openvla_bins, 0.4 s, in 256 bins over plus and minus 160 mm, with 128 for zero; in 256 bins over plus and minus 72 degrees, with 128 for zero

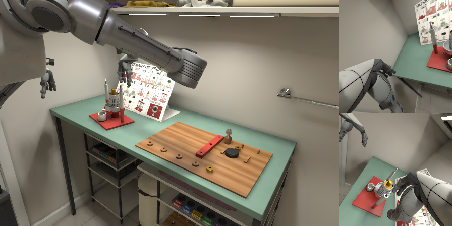R -214 -153 1084, -4 92 39, -55 -34 76, 48, tips 13 19 134, 26 83 135, 7 83 135, -11 43 71. L -581 -101 1073, -3 92 38, 17 38 -91, 104, tips 9 10 133, 25 -112 135, 6 -113 135, -11 -113 131. Base. Camera 1370, 3 -92 -38

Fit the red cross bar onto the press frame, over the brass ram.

190 157 105 128 122 125 120 128 128 128 128 128 128 128 128 128 128 128 128 129 128 128 128 128 128 255 128 128 128 128 128 128 128 128 128 128 128 128 128 128 128
